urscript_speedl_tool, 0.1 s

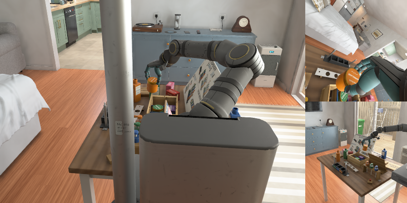R 6 412 1049, -7 98 17, -73 -17 66, 44, tips 12 9 105, 18 66 105, 3 65 105. Base. Camera 692, 1 44 90, 100 -1 0

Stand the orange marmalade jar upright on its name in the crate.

speedl(in_tool([-0.209, -0.018, 0.061, 0.32, 0.04, 0.39]), a=5)
rq_move(164)
set_thumb([0.000, 0.000, 0.000])
set_index([0.000, 0.000, 0.000])
set_middle([0.000, 0.000, 0.000])
set_base([0.000, 0.000, 0.00])
